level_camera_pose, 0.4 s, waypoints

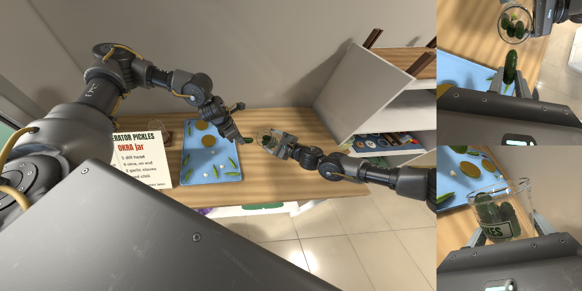R 252 560 453, -48 41 77, 37 -71 60, 83. L 98 493 398, 57 82 4, 23 -11 -97, 24. Base. Head 26 53. Camera 720, 0 80 59, 100 0 0
R563640363452541577537429560083 L524623350557582504523489403024 B500500500 E500500

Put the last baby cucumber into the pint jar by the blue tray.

R563640363452541577537429560070 L540626353560580505524488404019
